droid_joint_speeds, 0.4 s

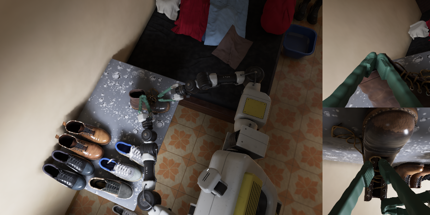R joints 142 89 -104 121 -35 -8 -98, 650 -450 104, 74 30 -60, -49 86 -17, 11. L joints 110 -16 -84 57 9 -12 -159, 738 -380 188, 54 -84 4, -58 -40 -71, 0. Torso joints 209. Camera 352 135 1540, 17 -34 -93, -93 -38 -4

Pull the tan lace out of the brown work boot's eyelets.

[-0.19, 0.17, -0.13, -0.01, 0.65, 0.20, -0.80, 0.92, 0.00, 0.00, 0.00, 0.00, 0.00, 0.00, 0.00, 1.00, 0.000]
